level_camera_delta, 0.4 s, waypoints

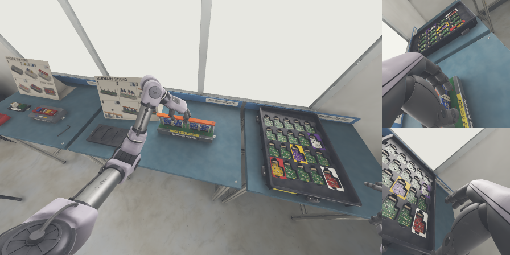R 610 494 53, 34 93 15, 41 -28 87, 96, tips 15 -12 123, 26 105 124, 5 106 125, -16 106 122, -40 102 103. L -58 503 419, 0 100 0, -100 0 2, 33, tips 15 -23 124, 23 -71 125, 5 -71 125, -11 -40 66, -27 -38 60. Base. Camera 744, 0 80 60, 100 0 0

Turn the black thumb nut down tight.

done
